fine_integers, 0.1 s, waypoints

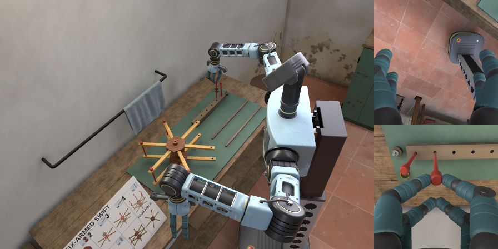R 419 -616 216, 8 -2 -100, 50 87 2, 10, tips 19 -12 130, 19 14 130, -19 6 128, -19 -6 128. L 390 417 483, 0 0 -100, 0 -100 0, 112, tips 19 66 131, 19 -66 131, -19 -66 131, -19 66 131. Base. Camera 199 839 1404, 20 -65 -73, -98 -17 -11
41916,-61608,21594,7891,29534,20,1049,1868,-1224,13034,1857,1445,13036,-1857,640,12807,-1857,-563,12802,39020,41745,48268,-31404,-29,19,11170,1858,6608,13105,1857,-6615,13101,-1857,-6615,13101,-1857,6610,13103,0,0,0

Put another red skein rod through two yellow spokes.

41043,-50335,28206,10524,28752,-111,0,1868,-380,12680,1857,60,12467,-1857,-40,12487,-1857,154,12486,39022,41797,48251,-31416,-28,-3,11170,1858,6608,13105,1857,-6615,13101,-1857,-6615,13101,-1857,6610,13103,-6,17,2
